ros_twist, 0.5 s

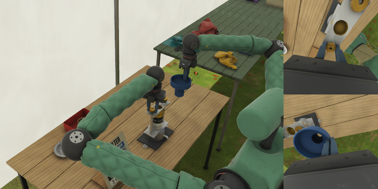R 622 -277 321, 0 0 -100, 16 -99 0, 3. L 625 -21 232, 0 0 -100, -91 -41 0, 29. Base. Camera -121 862 1169, 55 -59 -59, -71 -70 4

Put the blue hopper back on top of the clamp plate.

right_twist: {linear: {x: 0.000, y: 0.000, z: 0.000}, angular: {x: 0.00, y: 0.00, z: 0.00}}
right_gripper: {position: 0.000}
left_twist: {linear: {x: 0.001, y: 0.000, z: 0.000}, angular: {x: 0.01, y: 0.00, z: 0.00}}
left_gripper: {position: 0.044}
cmd_vel: {linear: {x: 0.000, y: 0.000}, angular: {z: 0.000}}
